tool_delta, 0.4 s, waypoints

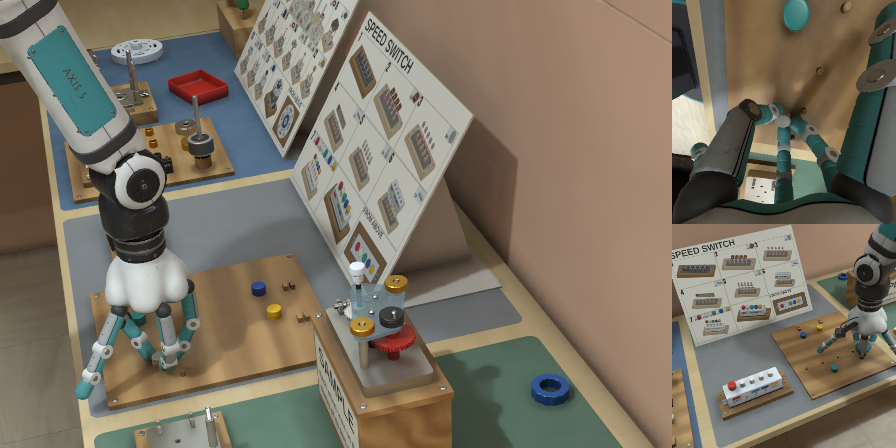R -273 818 1118, 0 100 0, 91 0 -41, 17, tips 0 -16 148, 113 -36 129, 9 13 148, -11 15 147, -110 -36 132. Camera 1642, -3 50 87, 100 6 0

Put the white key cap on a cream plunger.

R501499497500500500484t500507496i494502505m496494496r503496497l504501503
